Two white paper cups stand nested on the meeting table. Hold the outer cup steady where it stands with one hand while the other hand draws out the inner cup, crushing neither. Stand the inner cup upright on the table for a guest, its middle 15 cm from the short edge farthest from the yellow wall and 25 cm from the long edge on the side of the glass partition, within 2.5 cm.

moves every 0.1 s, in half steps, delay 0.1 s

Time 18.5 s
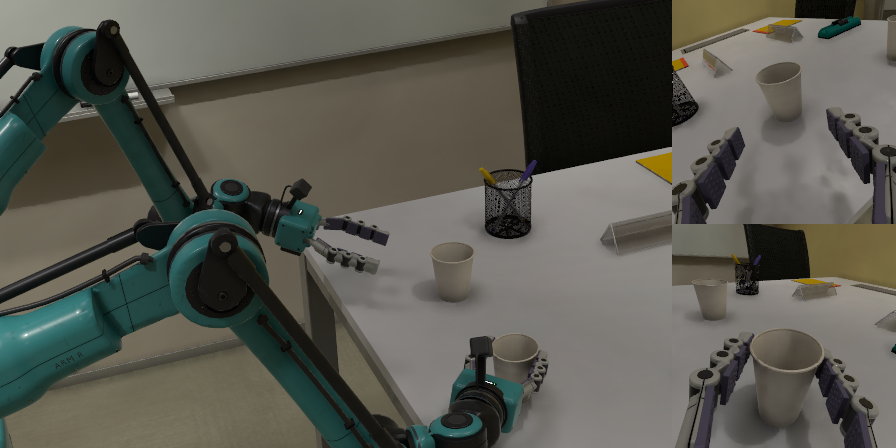C527 R550716569537513592591514462068e464634496 L504713647593531482481500402085e405617618

hold
hold
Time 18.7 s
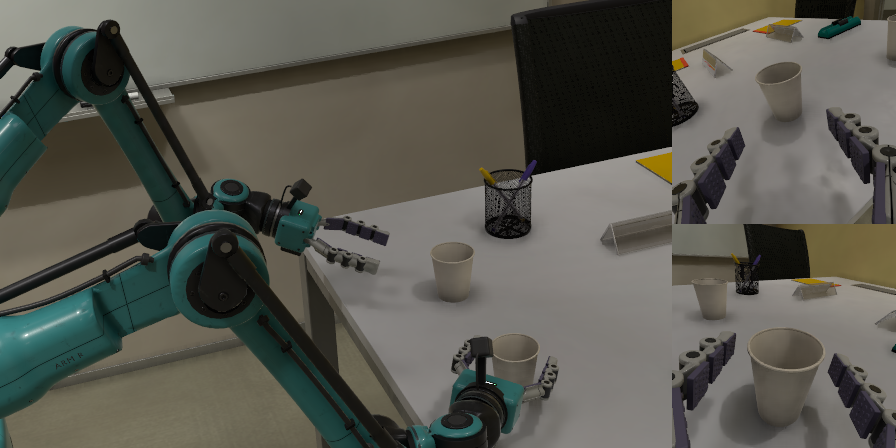C527 R550716569537513592591514462093e464634496 L504713647593531482481500402085e405617618

R497496492
R490492477
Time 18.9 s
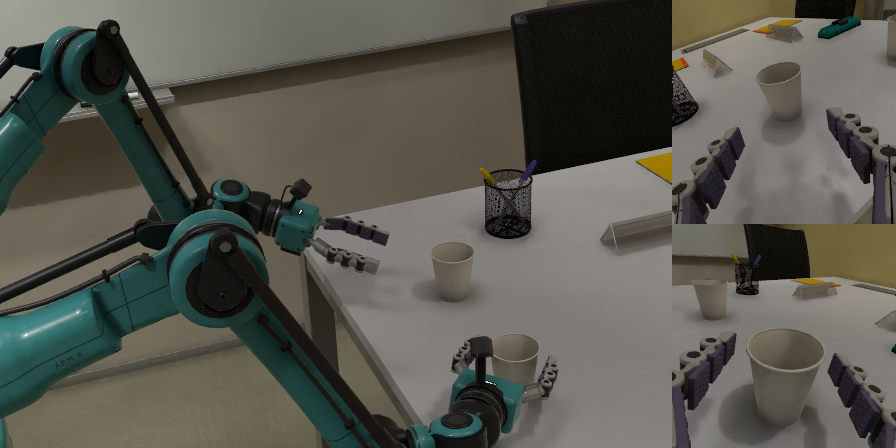C527 R550716569537513592591514462093e464634496 L504713647593531482481500402085e405617618

R482488456
R473480432
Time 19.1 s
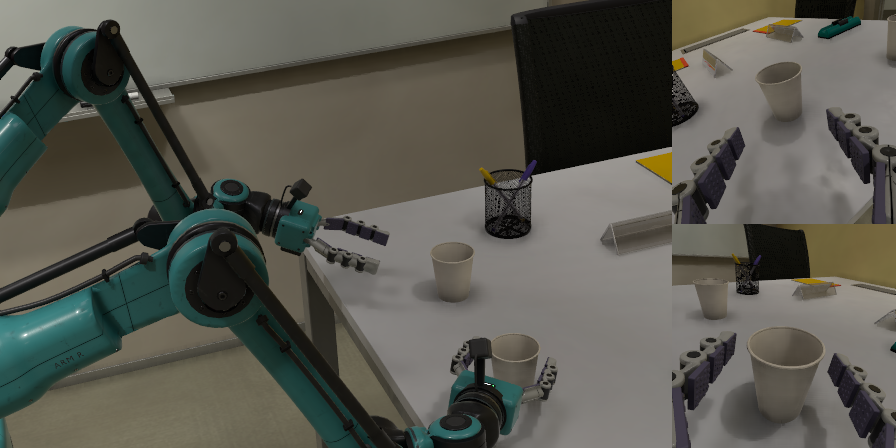C527 R549715568537513592591514462093e464634496 L504714647593531482481500402085e405617618

R467474414
R463466405
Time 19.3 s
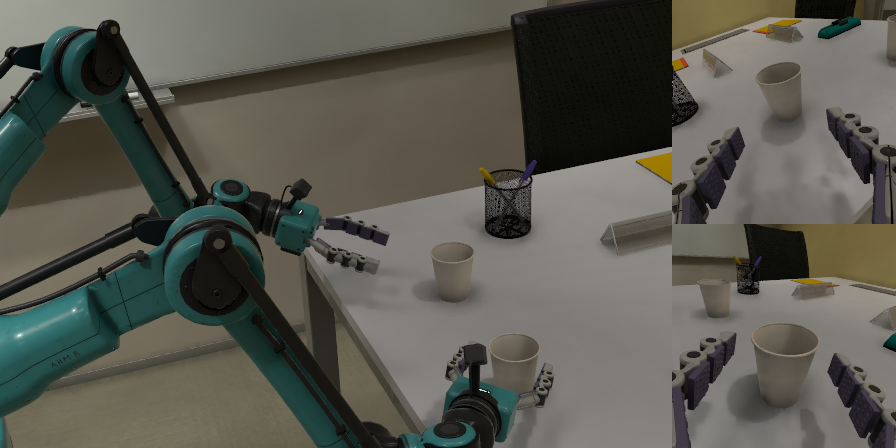C527 R547714562537513592591514461093e463632493 L504713647593531482481500402085e405617618

R462462408
R468462422
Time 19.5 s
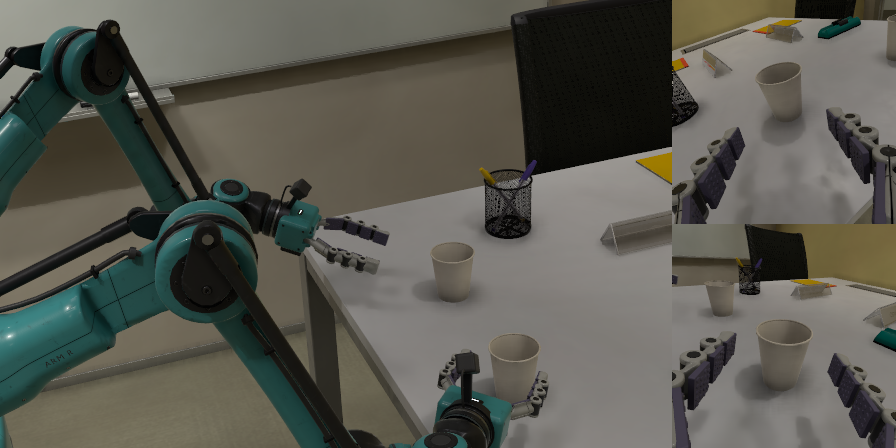C527 R544711554537513592591514461093e463628489 L504713647593531482481500402085e405617618

R475468438
R486478463
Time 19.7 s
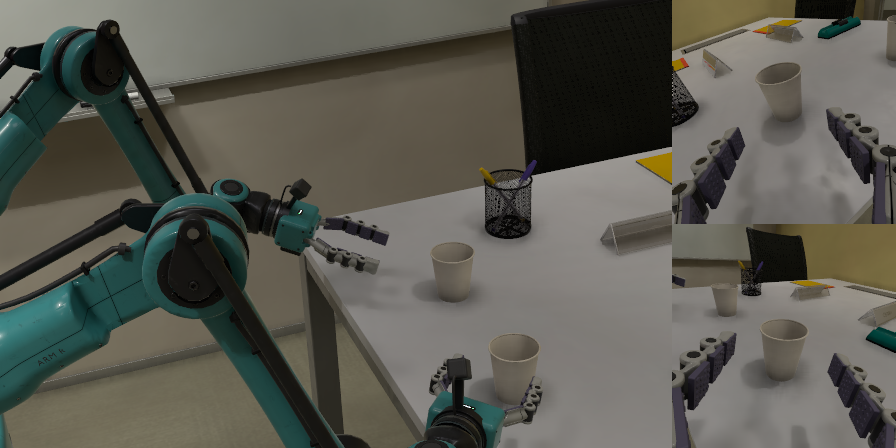C527 R541708547537513592591514461093e461624485 L503713647593531482481500402085e405617618

R492488483
hold
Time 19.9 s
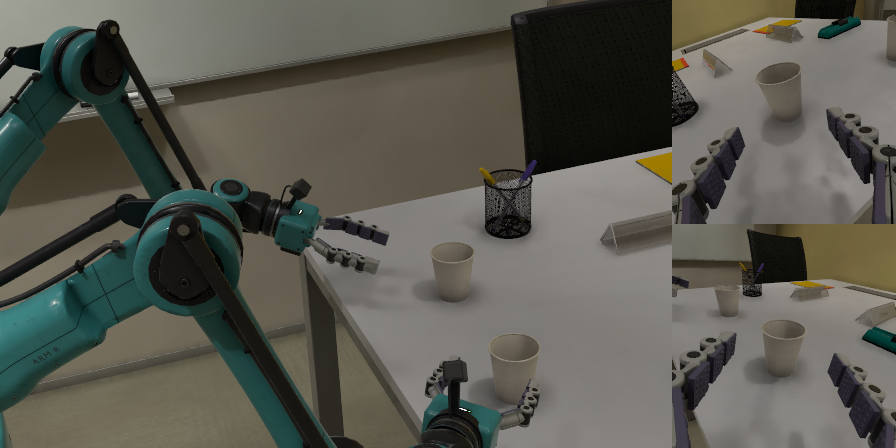C527 R540707544537513592591514461093e460622482 L503713647593531482481500402085e405617618

hold
hold
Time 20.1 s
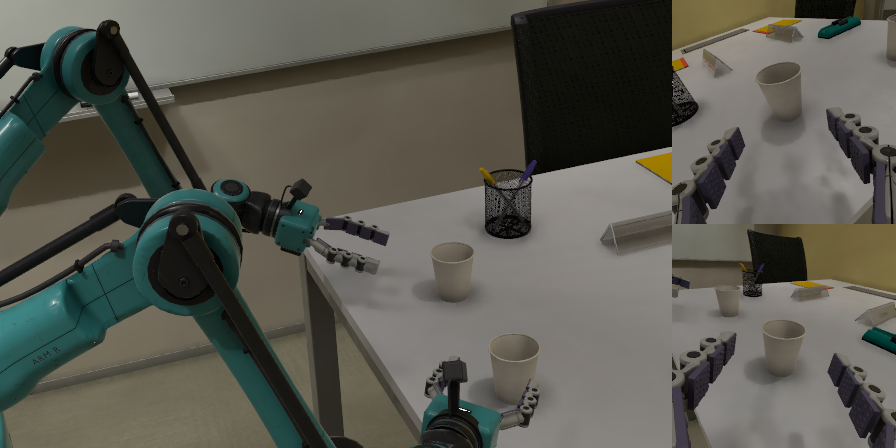C527 R540707544537513592591514462093e460621482 L504713647593531482481500402085e405617618

hold
hold
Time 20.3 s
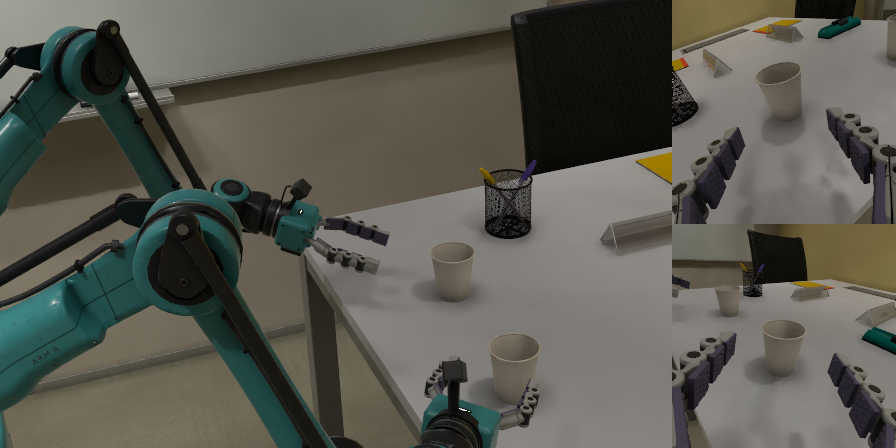C527 R540707544537513592591514462093e460621482 L504713647593531482481500402085e405617618

hold
hold
